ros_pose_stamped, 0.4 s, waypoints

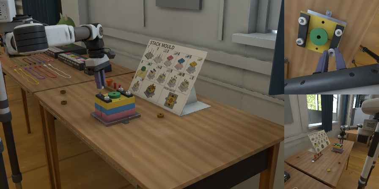R 551 -75 150, 7 -6 -100, -64 -76 0, 18. Base. Camera 384 -1382 564, 24 91 -33, 96 -26 -2
pose: {position: {x: 0.5508, y: -0.0748, z: 0.1496}, orientation: {x: 0.938, y: -0.343, z: 0.041, w: 0.015}}
gripper: {position: 0.0181}
base: {forward: 0.0000, left: 0.0000, turn_left: 0.000}

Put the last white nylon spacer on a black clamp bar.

pose: {position: {x: 0.5466, y: -0.0703, z: 0.1423}, orientation: {x: 0.938, y: -0.343, z: 0.041, w: 0.015}}
gripper: {position: 0.0001}
base: {forward: 0.0001, left: -0.0001, turn_left: 0.000}
